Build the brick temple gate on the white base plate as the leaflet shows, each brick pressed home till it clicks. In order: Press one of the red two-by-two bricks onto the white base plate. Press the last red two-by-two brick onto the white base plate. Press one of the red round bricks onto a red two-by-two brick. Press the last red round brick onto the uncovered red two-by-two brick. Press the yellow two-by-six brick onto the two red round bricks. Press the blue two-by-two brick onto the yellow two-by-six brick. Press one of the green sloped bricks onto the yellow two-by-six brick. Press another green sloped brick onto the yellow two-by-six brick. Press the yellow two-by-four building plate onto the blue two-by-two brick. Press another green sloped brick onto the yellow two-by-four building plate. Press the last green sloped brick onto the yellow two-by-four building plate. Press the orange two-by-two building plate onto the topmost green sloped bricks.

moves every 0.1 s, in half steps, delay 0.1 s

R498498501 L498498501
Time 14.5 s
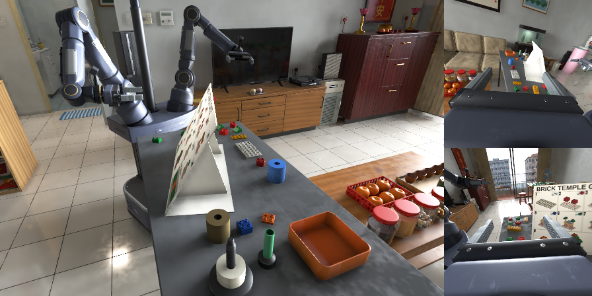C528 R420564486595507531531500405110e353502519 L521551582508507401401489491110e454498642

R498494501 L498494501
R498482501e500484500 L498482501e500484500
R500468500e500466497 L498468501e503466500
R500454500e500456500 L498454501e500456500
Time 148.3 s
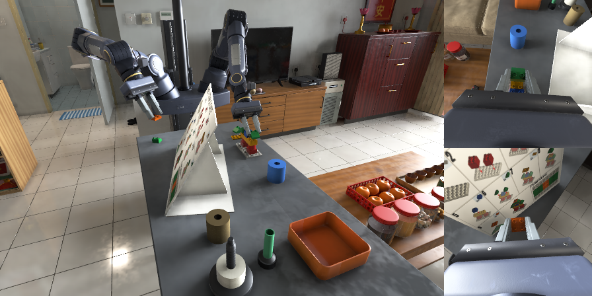C528 R442574448548584473451500413031e360520520 L528599463524565428405500468031e513506561

Le502504496
hold
hold
hold
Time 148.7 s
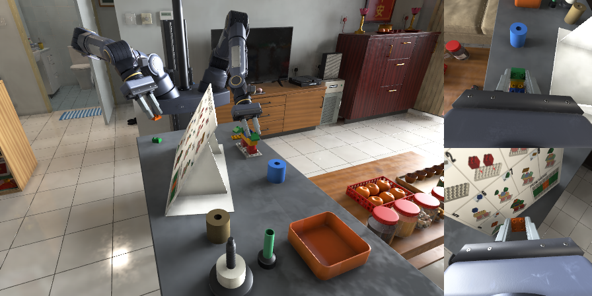C528 R442574448548584473451500413031e360519520 L528601463524565428405500468031e514507561

hold
L501500504
L501504504
L501506502
L501506502
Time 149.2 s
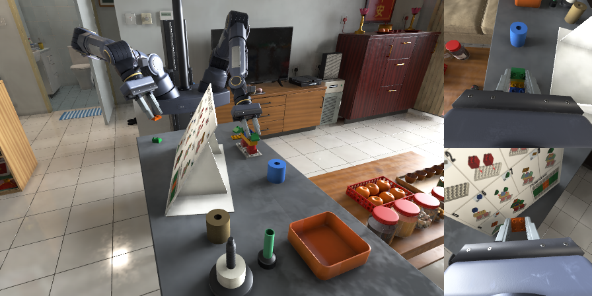C528 R442574448548584473451500413031e360520520 L528601463524565428405500468031e514507560

L501506502
L501510504
L501514504
L501518504
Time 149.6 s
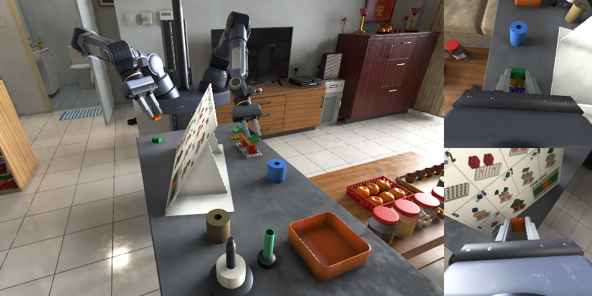C528 R442574448548584473451500413031e360520520 L528602463524565428405500468031e515508560

L501516504
hold
hold
L501506504
L501498504503500500523
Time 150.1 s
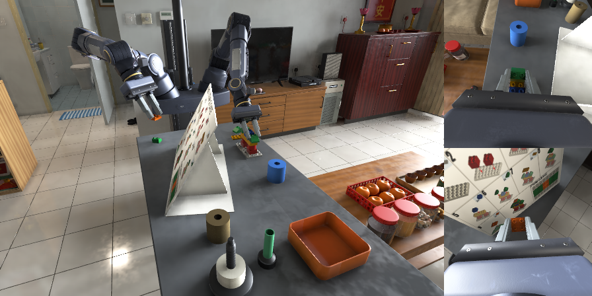C528 R442574448548584473451500413031e360520520 L528603463524564427405500468031e516509560

hold
hold
hold
hold
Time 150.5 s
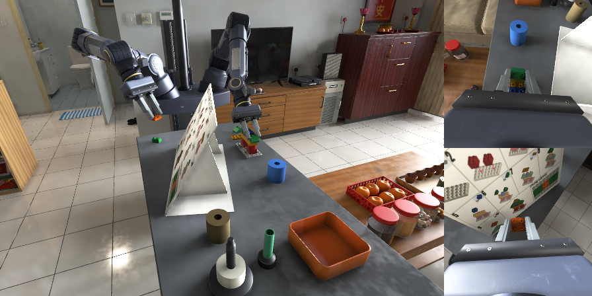C528 R442574448548584473451500413031e360520520 L528603463524565428405500468031e515508560

hold
L501494502
L502474496500502500500
L500452493500506500500
